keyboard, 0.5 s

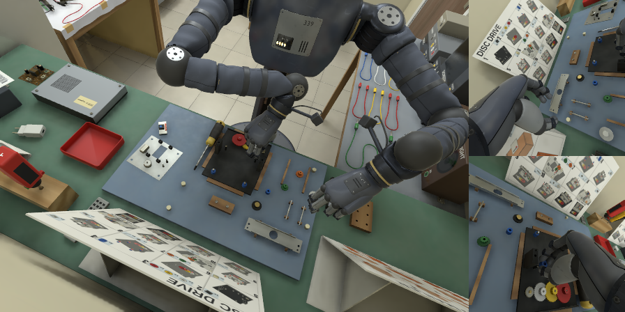R 139 640 424, -3 100 -3, -70 -5 -71, 6, tips 15 35 124, 23 56 125, 7 56 125, -10 43 57, -22 41 52. L 272 544 230, 0 100 0, 92 0 38, 35, tips 15 -22 125, 24 -72 126, 7 -72 125, -9 -40 66, -21 -39 60. Camera 708, 9 84 54, 99 -10 0

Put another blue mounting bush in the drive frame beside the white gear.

R> a1 f5 e1 x6 thumb 0 -4 1 index 0 1 1 ring 0 -1 1 little 0 0 1
